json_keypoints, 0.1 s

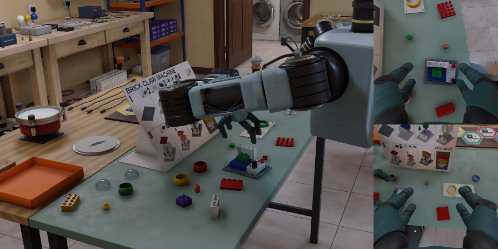R 452 -281 240, 64 23 -74, 34 -94 0, 84, tips 19 -49 131, 19 50 131, -19 50 131, -19 -50 131. L 439 -58 122, 7 -45 -89, -99 -16 0, 85, tips 19 51 131, 19 -50 131, -19 -50 131, -19 50 131. Base. Camera -382 1065 669, 64 -68 -35, -74 -67 -4
{"right": {"points": [376.1, -309.1, 328.2, 434.9, -232.7, 239.8, 470.1, -330.2, 239.8], "thumb": [18.6, -49.3, 131.0], "index": [18.6, 50.5, 131.4], "middle": [-18.6, 49.9, 131.1], "ring": [-18.6, -49.6, 131.2]}, "left": {"points": [430.8, -4.2, 229.3, 387.5, -66.5, 122.6, 491.0, -50.0, 122.4], "thumb": [18.6, 50.7, 130.9], "index": [18.6, -50.3, 131.2], "middle": [-18.6, -49.8, 131.4], "ring": [-18.6, 50.4, 130.9]}, "base": [0.0, 0.0, 0.000]}

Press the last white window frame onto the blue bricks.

{"right": {"points": [383.3, -244.2, 314.3, 440.0, -169.1, 225.0, 475.9, -261.0, 225.0], "thumb": [18.7, -46.7, 130.9], "index": [18.6, 48.5, 131.4], "middle": [-18.6, 47.9, 131.1], "ring": [-18.6, -47.6, 131.2]}, "left": {"points": [421.6, 44.0, 245.9, 389.3, -28.0, 141.3, 489.2, 4.6, 140.8], "thumb": [18.6, 50.9, 130.9], "index": [18.6, -50.7, 131.1], "middle": [-18.6, -50.2, 131.3], "ring": [-18.6, 49.6, 131.3]}}
